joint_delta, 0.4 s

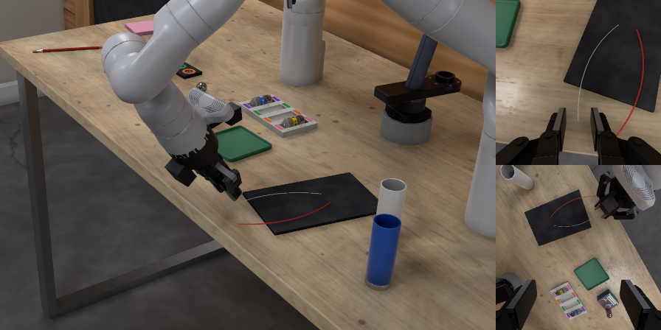R joints 53 23 11 73 -11 81 25, 376 53 334, -5 12 -99, 92 -39 -9, 85. L joints 15 58 0 73 -18 81 156, 465 125 55, -55 -17 -82, -29 96 0, 27. Camera 963 1149 731, -41 -77 -49, -89 45 4

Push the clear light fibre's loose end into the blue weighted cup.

L514511507531493456512500
